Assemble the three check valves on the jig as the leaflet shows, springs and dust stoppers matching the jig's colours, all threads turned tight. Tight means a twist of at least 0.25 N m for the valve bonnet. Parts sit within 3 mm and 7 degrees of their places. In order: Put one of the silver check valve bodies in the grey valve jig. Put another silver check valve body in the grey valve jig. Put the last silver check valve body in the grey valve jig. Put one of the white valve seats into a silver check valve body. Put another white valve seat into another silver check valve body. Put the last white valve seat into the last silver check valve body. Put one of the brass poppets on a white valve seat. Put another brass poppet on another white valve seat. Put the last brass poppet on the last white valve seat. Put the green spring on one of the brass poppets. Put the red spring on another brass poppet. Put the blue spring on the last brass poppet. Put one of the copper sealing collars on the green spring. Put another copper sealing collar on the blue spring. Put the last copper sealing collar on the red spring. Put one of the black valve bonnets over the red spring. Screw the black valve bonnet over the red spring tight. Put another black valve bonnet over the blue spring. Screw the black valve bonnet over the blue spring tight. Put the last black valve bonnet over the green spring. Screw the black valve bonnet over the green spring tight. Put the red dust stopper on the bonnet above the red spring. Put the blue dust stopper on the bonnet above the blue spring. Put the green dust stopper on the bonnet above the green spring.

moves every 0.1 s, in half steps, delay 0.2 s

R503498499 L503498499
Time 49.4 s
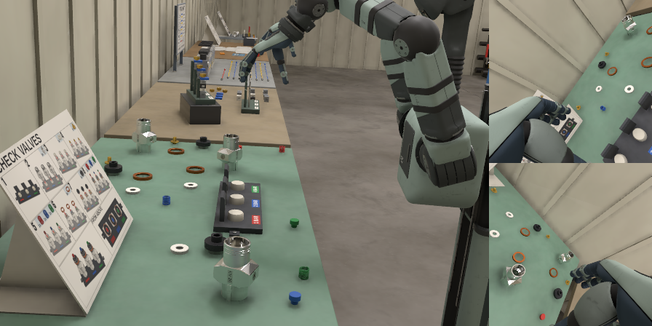C517 R528543700501600499401501510081t513490603i518589604m503590605r489590602e603515666 L515546591499600500599501490081t513510603i518411604m503411605r489410602e590516551

hold
Ri501500500r500491501
Rm501500500r500464495 L503500499
Ri502500500m502500500r502446473
Rr502457456
Rr502480461
R503500499r501497479
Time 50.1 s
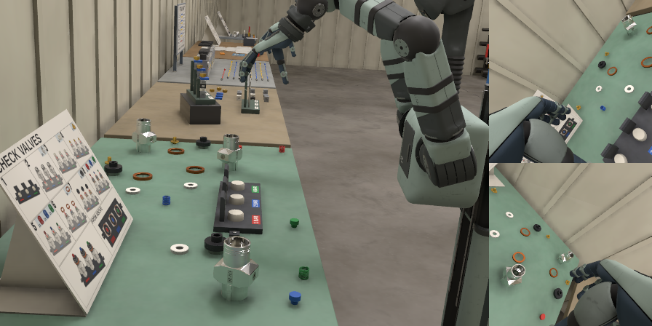C517 R528543700501600499401501510081t513490603i519589604m504590605r489553596e603515666 L515546591499600500599501490081t513510603i518411604m503411605r489410602e590516551

hold
Rr500500497
Re505498502
Re517492505
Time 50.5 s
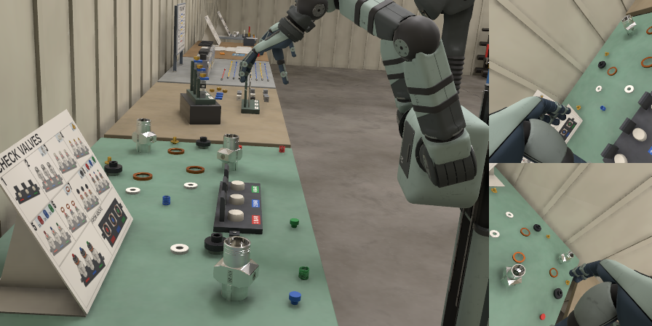C517 R528543700501600499401501510081t513489603i520589604m505590605r492533557e603515666 L515546591499600500599501490081t513510603i518411604m503411605r489410602e590516551

Re527490508
Re528490510
Re526492511
Re526492511
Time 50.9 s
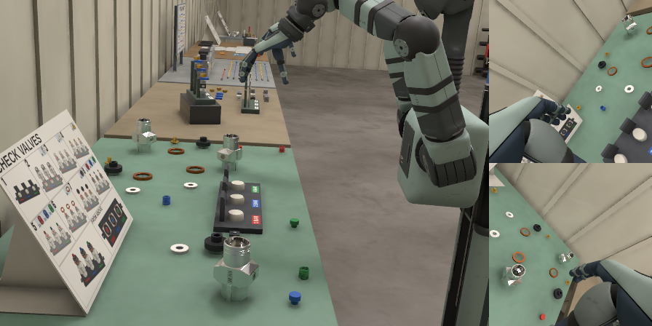C517 R528543700501600499401501510081t513489603i520589604m505590605r492533556e607513667 L515546591499600500599501490081t513510603i518411604m503411605r489410602e590516551

R499504497500502500500t500503501i500495501m500497500 L501500494500502500500
R488518493500506500500t500506501i500492501m500494500e499500488 L501500478500506500500
R472540483502510501500t500509501m500491500 L497500453500514500500
R452566470502514501500i500495500m500490500 L493500422500522500500
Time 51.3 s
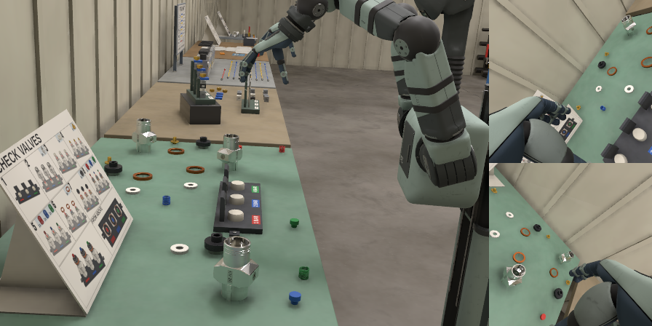C517 R528544700501600499401501511081t513490603i520588605m505589605r491533556e612512669 L515546591499600500599501489081t513510603i518411604m503411605r489410602e590517550

R438584462502520501500t500505500i500495500m500495500 L493502398500530500500
R435592460501522503500i500499500m501500500 L490504389502534501500
R436594463501522503500t500509501i500496501m500497500r500500499 L490504389500534500500
R437594465499522502500t500501500i500499500m500499500r500501500 L493504392500534500500
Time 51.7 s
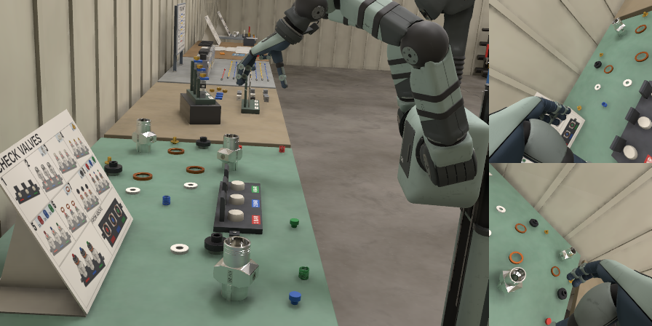C517 R518558695501600500402501521067t513499605i520579605m505578605r492533556e605514660 L514547576499600500596501473081t513510603i518411604m503411605r489410602e591519538

R436596467499522502500t500504500i500498500m500498500e443540475 L493508396500534500500
R439596469501522503500t500512500i500494500m500494500r500500498e449536493 L493516398500534500500
R450588474502520501500t500499500i500501500m500499500r500499500e456530505 L494522414498530499500
R470566484500514500500i500502500r500500501e466524507 L497526448498520499500
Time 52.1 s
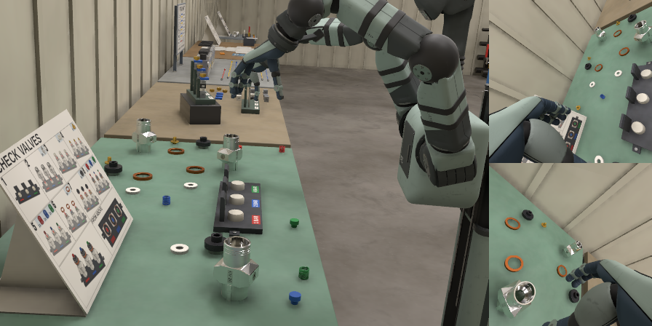C517 R503579687500600499407501538061t513503605i520576606m505577605r491534555e593522652 L511548552499600501586501449081t513510603i518411604m503411605r489410602e592524527

R487542494499508502500r500500501e478516506 L501524478498512499500
R498516499e489508504
R504502502e495504502
Re496504500 L505498502
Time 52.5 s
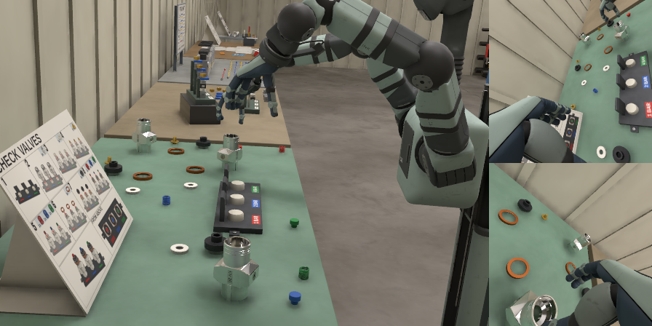C517 R495594682500600500412500548060t513504605i520577606m505576605r491534555e586527653 L509554538500600500576500435081t513510603i518411604m503411605r489410602e590527524

hold
R501504503
R503518508500502500500e493504512
R505536513e488504523
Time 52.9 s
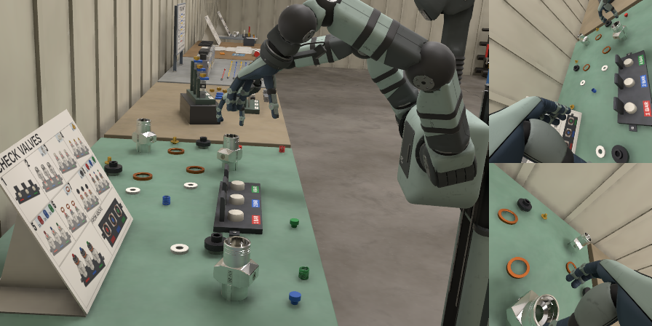C517 R495595682500600500412500548061t513503605i520577606m505576605r492534555e586527653 L510554538500600500576500435081t513510603i518411604m503411605r489410602e590527524

R504554515e482510527
R503558512e479516519
R504546506e482516507
R502528501e486512502
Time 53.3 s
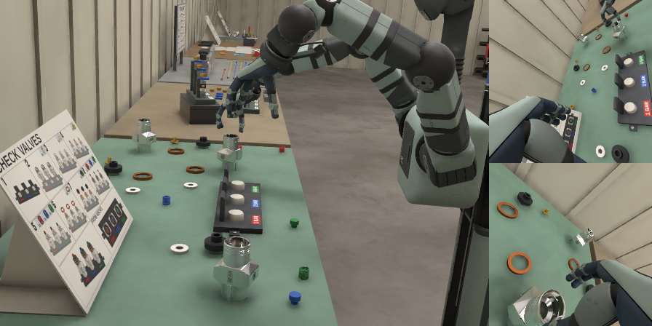C517 R495602684500600500413500549061t513502605i520577606m505576605r492534555e584528657 L510554538500600500576500435081t513510603i518411604m503411605r489410602e590527524

R502512501
L504498502
hold
Rt500501500i500499500m500497500
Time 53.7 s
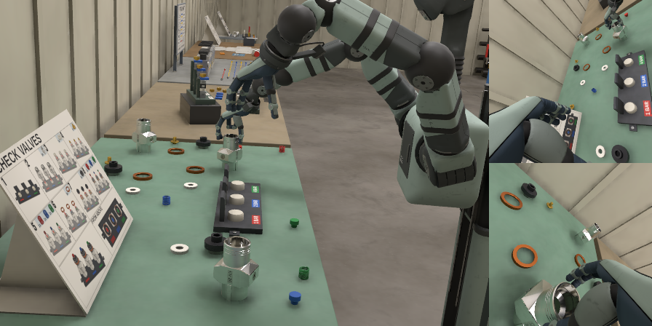C517 R495609685500600500413500549061t513502605i520577606m505576605r492534555e581530658 L510555538500600500576500435081t513510603i518411604m503411605r489410602e590527524

Rt500503500i500497500m500495500
Rm500495500
Rt500503500i500497500m500495500
Rt500503500i500497500m500495500
Rt500503500i500497500m500495500
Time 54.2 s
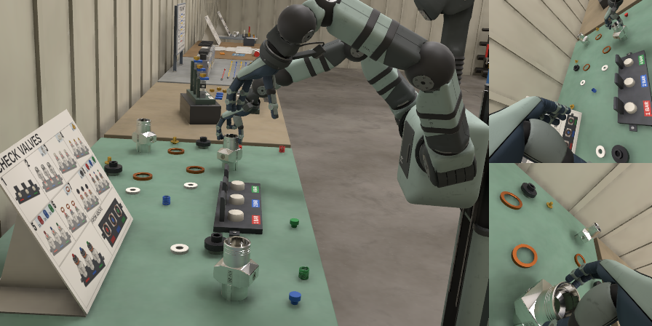C517 R495609685500600500413500549056t513504605i520575606m505572605r492534555e581530658 L510555538500600500576500435081t513510603i518411604m503411605r489410602e590527524

Rt500503500i500497500m500495500
Rt500498500i500496500m500495500
Rm500495500
Ri500496500m500499500
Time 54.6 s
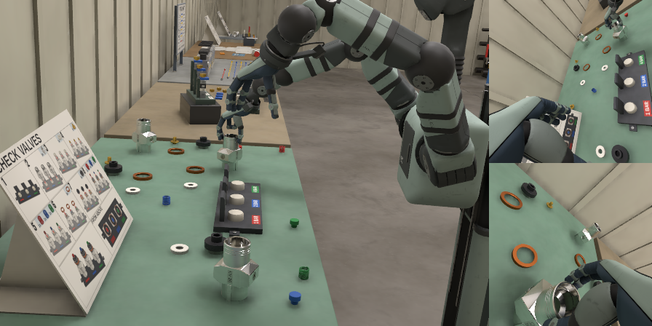C517 R495609685500600500413500549049t513507605i520571606m505566605r492534555e581530658 L510554538500600500576500435081t513510603i518411604m503411605r489410602e590527524

R504500502i500495500m500501500
Rt500499500i500495500
Ri500495500
Ri500499500m500499500
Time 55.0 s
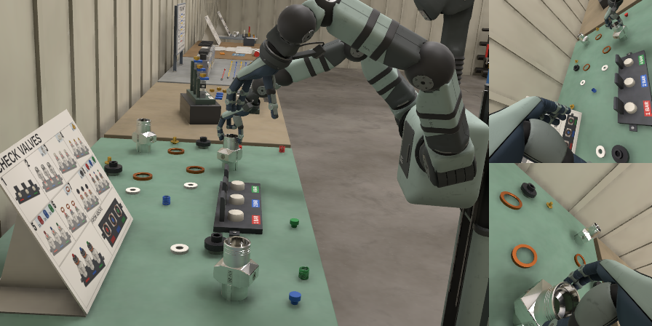C517 R495609685500600500413500549048t513504605i520566606m505565606r492534555e581530658 L510555538500600500576500435081t513510603i518411604m503411605r489410602e590527524

Rt500507500i500496499m500495499r500500499
Rt501514499i500493498m500492498r500500497
Rt501517498i499492498m500492497
Rt501516499
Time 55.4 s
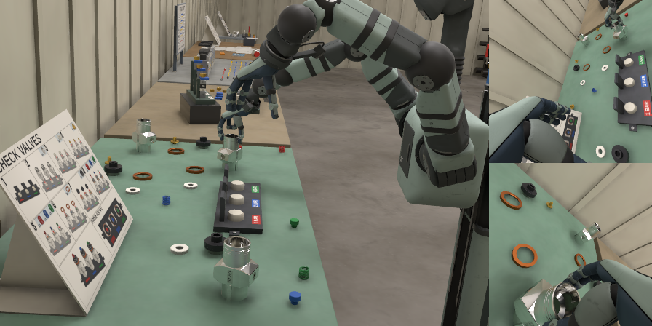C517 R495609685500600500413500549046t513505605i520563606m505564605r492534555e581530658 L510554538500600500576500435081t513510603i518411604m503411605r489410602e590527524

Rt501518498i499490498m500490497r500500498
Rm500490498r500500498
Rr500500498
hold
Rr500500498
hold
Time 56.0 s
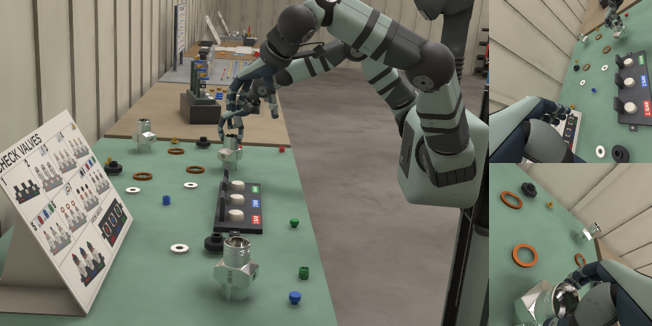C517 R495610685500600500413500549042t513507605i520562605m506562605r492534551e581530658 L510554538500600500576500435081t513510603i518411604m503411605r489410602e590527524

hold
R505496502r500501498
hold
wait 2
R502478501r500501499
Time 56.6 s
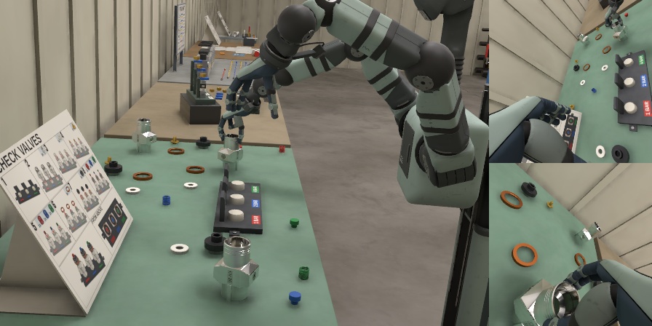C517 R496610685500600500413500549042t513507605i520562605m506562605r492535547e582530658 L510555538500600500576500435081t513510603i518411604m503411605r489410602e590527524

R504456495500496500500
R511436465500486500500
R517426431500476500500
R520428406500472500500e544470484
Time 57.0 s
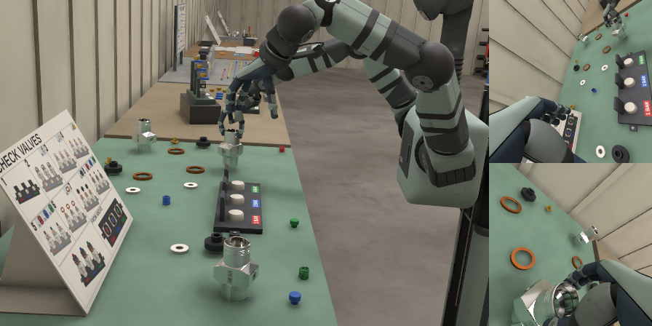C517 R496604684500600500411500546042t513507605i520562605m506562605r491536547e583528658 L510555538500600500576500435081t513510603i518411604m503411605r489410602e590527524

R522438396501470498500e540474494
R523448394501470498500e533478499
R522454392500470500500e529484500
R523464390498470499500e521490498
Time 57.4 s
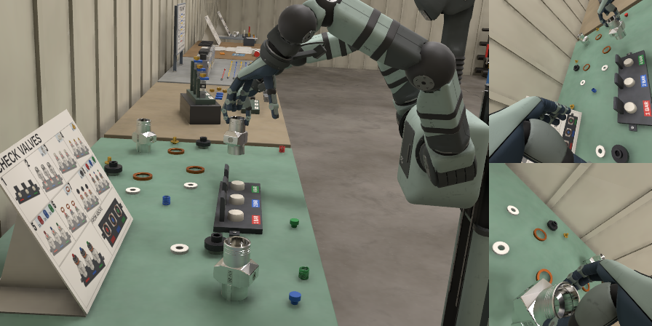C517 R500589662500600501403500526042t513507605i520562605m506562605r491536546e593521654 L510554538500600500576500435081t513510603i518411604m503411605r489410602e590527524

R523480388498470499500e510496498
R522516400500470500500e493502501
R518550420500472500500e477510507
R510558457498478499500
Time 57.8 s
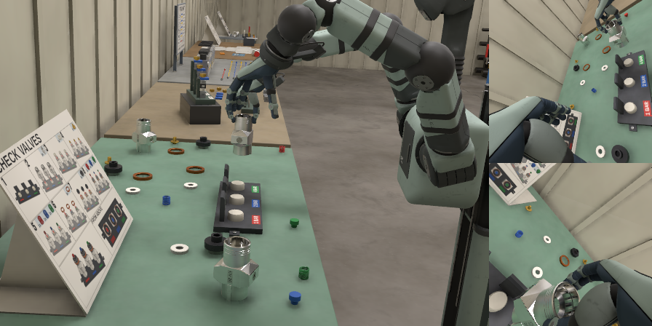C517 R504584638500600501400500503042t513507605i520562605m506562605r491536546e599518653 L510554538500600500576500435081t513510603i518411604m503411605r489410602e590527524

R506546487498486499500
R504522500
R504504502499498502500
hold
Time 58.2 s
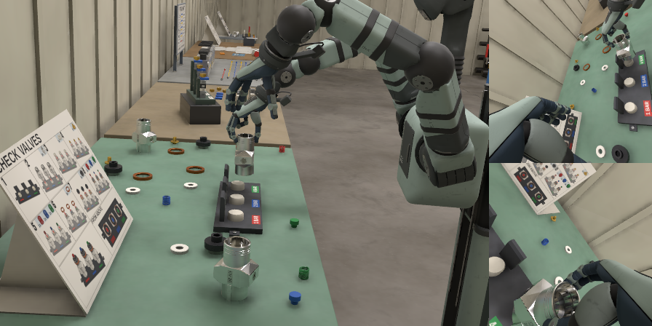C517 R506595629501600500401501489042t513507605i520562605m506562605r491536546e595520655 L510555538500600500576500435081t513510603i518411604m503411605r489410602e590527524

hold
R492508503500498500500
R482520505
R482526505500496500500
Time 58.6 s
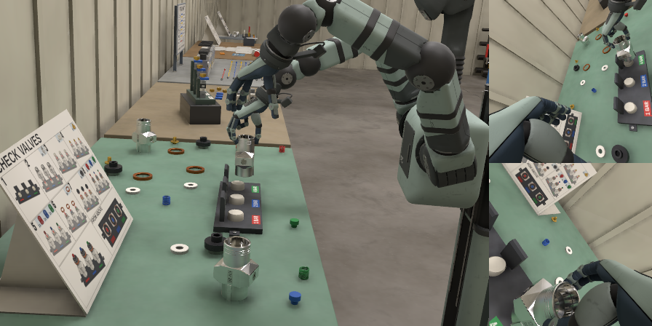C517 R505595629500600500401500488042t513507605i520562605m506562605r491536546e594520655 L510554538500600500576500435081t513510603i518411604m503411605r489410602e590527524

R488528503
R495524502
R501518503500500500500
R503516503
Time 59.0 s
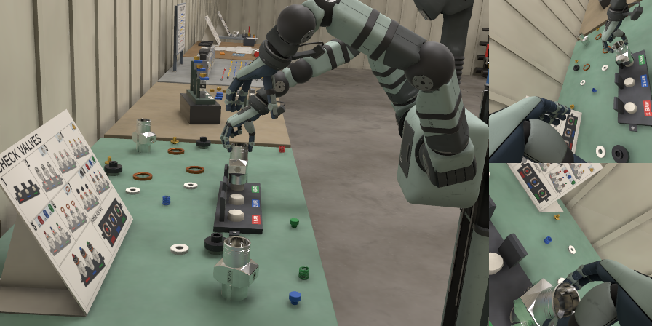C517 R501602630500600500401500486042t513507605i520562605m506562605r491536546e589524655 L510555538500600500576500435081t513510603i518411604m503411605r489410602e590527524

R504514502
R502508501
hold
hold
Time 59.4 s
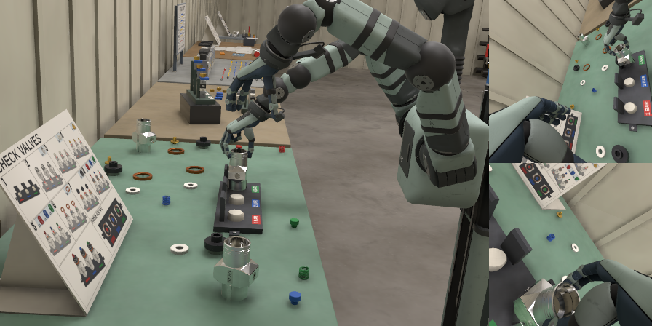C517 R501606630500600500401500486042t513507605i520562605m506562605r491536546e588525655 L510555538500600500576500435081t513510603i518411604m503411605r489410602e590527524

hold
R503500503t500514499i499493499m500494498
Rt500505500i500498500m500498500
Rt500499500i500501500m500501500
hold
Rt500499500i500501500m500501500
Rm500501500
Rt500497500i500503500m500503500
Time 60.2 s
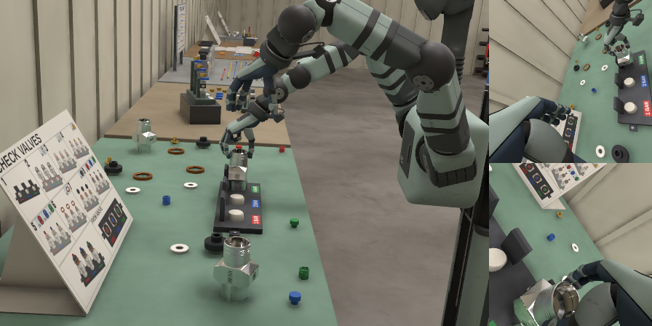C517 R501606630500600500401500486046t514505605i521563605m506563605r491536546e587525655 L510555538500600500576500435081t513510603i518411604m503411605r489410602e590527524

Rt499494500i500509500m500508500r500499503
Ri499512500m500512500r500498505
Rt499497500i499509500r500499507
R502496501t500501500r500499505
R502480501t500502500r500500504
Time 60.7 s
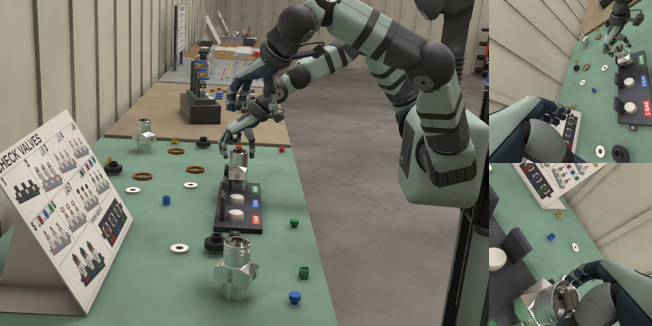C517 R502606630500600500401500486062t513499605i520573605m506573606r492534550e587525655 L510554538500600500576500435081t513510603i518411604m503411605r489410602e590527524

R503462508t500503500
R510454542500504500500t500503500
R517456580500510500500t500501500i500501500
R520466607498512499500
